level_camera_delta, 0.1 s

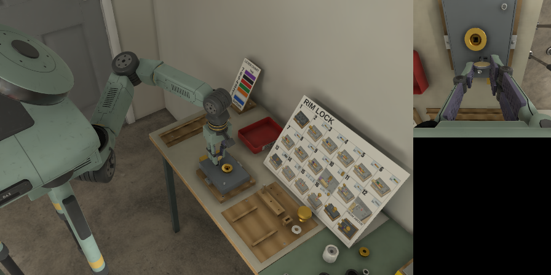R 26 1013 899, 1 100 1, -84 1 -54, 26. Base. Camera 1106, -1 72 70, 100 1 0

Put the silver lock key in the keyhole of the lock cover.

R503500501497500504494 B500500500
